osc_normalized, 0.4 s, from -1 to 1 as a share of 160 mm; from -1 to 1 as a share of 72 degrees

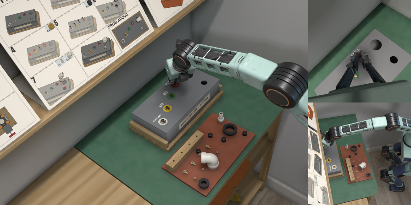R 754 197 920, 52 -11 -85, -20 -98 0, 10. Base. Camera -160 704 1871, 64 -28 -71, -49 -87 -10

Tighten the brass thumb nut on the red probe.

[-0.005, 0.003, 0.004, -0.004, -0.002, -0.146, 0.64, 0.000, 0.000, 0.000]
